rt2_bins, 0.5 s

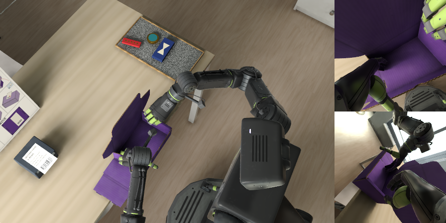R 444 -145 885, 42 4 -91, 5 100 7, 19, tips 15 30 124, 21 64 125, 4 64 124, -13 65 121, -27 67 109. L 415 24 817, -36 -13 -92, -93 3 36, 96, tips 15 26 115, 21 -119 116, 5 -118 117, -17 -123 112, -29 -117 93. Base. Camera 159 422 2306, 16 -39 -91, -89 -46 4

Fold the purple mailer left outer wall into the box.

0 125 155 129 128 179 53 202 128 128 128 128 128 128 128 128 128 128 128 128 128 128 128 128 128 128 128 128 128 0 128 128 128 128 128 128 126 128 128 131 131 129 128 128 128 128 128 128
